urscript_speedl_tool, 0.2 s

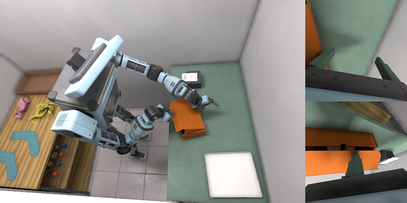R -77 1097 531, 51 79 33, -54 0 84, 0. L 169 1124 562, 60 80 -3, 80 -60 -3, 108. Base. Camera 1229, -16 85 49, 98 19 0

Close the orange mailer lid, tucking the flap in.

speedl(in_tool([-0.041, -0.023, 0.029, -0.01, 0.01, -0.01]), a=5) # right
rq_move(255) # right
speedl(in_tool([0.000, 0.000, 0.000, 0.00, 0.00, 0.00]), a=5) # left
rq_move(3) # left
set_base([0.000, 0.000, 0.00])
